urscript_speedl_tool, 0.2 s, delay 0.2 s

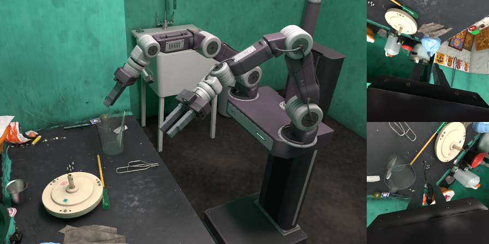R -261 624 1106, -57 80 -19, -19 -36 -91, 27. L -31 580 862, -67 48 -57, 65 1 -76, 29. Camera 896, 2 54 84, 100 -3 0

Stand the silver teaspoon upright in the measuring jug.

speedl(in_tool([-0.067, -0.096, 0.003, 0.36, -0.26, -0.46]), a=5) # right
rq_move(255) # right
speedl(in_tool([0.000, 0.000, 0.000, 0.00, 0.00, 0.00]), a=5) # left
rq_move(187) # left
